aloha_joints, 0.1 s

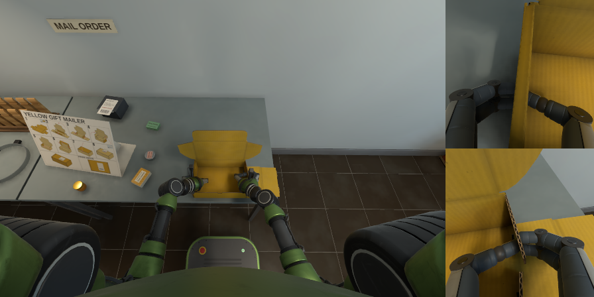R joints -12 -20 92 63 -30 42, 472 -120 31, 77 -7 -63, -8 -100 0, 0, tips 0 -7 125, 12 6 128, -12 8 132. L joints -5 -18 96 45 -54 65, 446 135 13, 52 3 -86, 2 -100 -3, 5, tips 0 11 128, 12 -11 130, -12 -11 129. Torso joints 716. Base. Head 0 60. Camera 95 1 925, 50 0 -87, 0 -100 0
[-0.094, -0.306, 1.684, 0.788, -0.949, 1.139, 0.04, 0.000, 0.011, 0.128, 0.012, -0.011, 0.130, -0.012, -0.011, 0.129, -0.206, -0.355, 1.612, 1.096, -0.526, 0.734, 0.00, 0.000, -0.007, 0.125, 0.012, 0.006, 0.128, -0.012, 0.008, 0.132, 0.716, 0.000, 0.000, 0.000, -0.002, 1.048]

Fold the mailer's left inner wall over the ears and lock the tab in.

[-0.103, -0.327, 1.642, 0.849, -0.844, 1.020, 0.00, 0.000, 0.007, 0.126, 0.012, -0.009, 0.128, -0.012, -0.009, 0.129, -0.217, -0.358, 1.579, 1.192, -0.491, 0.622, 0.00, 0.000, 0.009, 0.114, 0.012, -0.007, 0.120, -0.012, -0.010, 0.120, 0.714, 0.000, 0.000, 0.000, -0.002, 1.048]
